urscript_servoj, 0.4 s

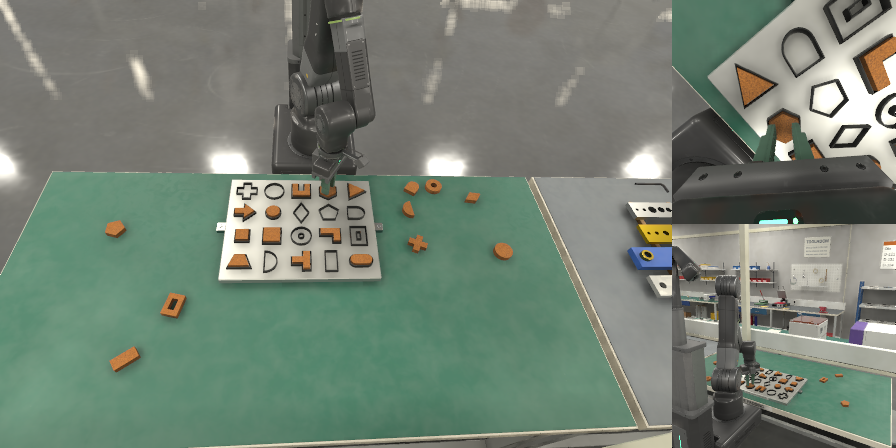R joints -24 18 132 0 29 -36, 287 31 44, 0 0 -100, 87 -50 0, 22. Torso joints 422. Base. Camera 1004 -47 853, -59 9 -80, 6 100 7
servoj([-0.4229, 0.3214, 2.3104, -0.0001, 0.5091, -0.6225])
rq_move(205)
set_torso([0.422])
set_base([0.000, 0.000, 0.0000])

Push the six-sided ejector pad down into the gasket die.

servoj([-0.4719, 0.2697, 2.2938, -0.0003, 0.5771, -0.5820])
rq_move(154)
set_torso([0.421])
